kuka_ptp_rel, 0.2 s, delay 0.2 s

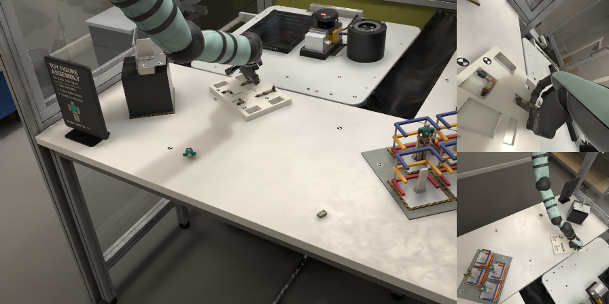R joints 6 27 44 -29 -29 -40, 614 59 21, 31 -14 -94, 60 79 8, 0, tips 14 35 108, 22 55 109, 5 45 63, -12 43 56, -28 40 51. Torso joints 420. Base. Camera -649 -757 847, 65 48 -59, 55 -83 -8

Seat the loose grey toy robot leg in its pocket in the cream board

PTP_REL {A1 -0.76, A2 -0.45, A3 0.91, A4 1.93, A5 -0.07, A6 1.11}
GRIP(0.1)
